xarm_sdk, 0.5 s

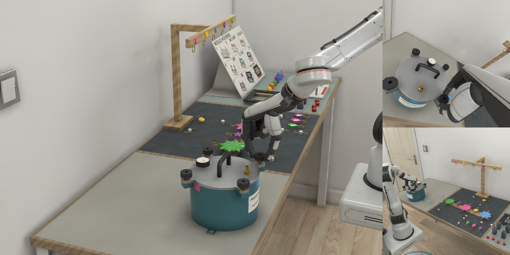R 395 306 168, 1 1 -100, 98 -18 0, 13, tips 21 42 176, 22 89 178, 9 64 89, -14 61 80, -31 60 73. Base. Camera -49 1576 790, 43 -82 -37, -89 -45 -3
arm.set_servo_cartesian([395.3, 305.5, 167.9, 179.7, -0.5, 79.6])
arm.set_gripper_position(84)
arm.move_thumb(20.7, 41.8, 175.7)
arm.move_index(22.2, 89.1, 178.1)
arm.move_middle(9.2, 64.0, 89.4)
arm.move_ring(-14.1, 60.9, 79.7)
arm.move_little(-31.3, 59.6, 72.6)
base.move(0.0, 0.0, 0.0)

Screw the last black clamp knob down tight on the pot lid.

arm.set_servo_cartesian([388.2, 276.7, 167.5, 180.0, -0.4, 79.6])
arm.set_gripper_position(110)
arm.move_thumb(20.6, 39.2, 175.5)
arm.move_index(21.8, 91.1, 177.5)
arm.move_middle(9.2, 64.0, 89.3)
arm.move_ring(-14.2, 60.8, 79.6)
arm.move_little(-30.7, 59.6, 72.5)
base.move(0.0, 0.2, 0.0)
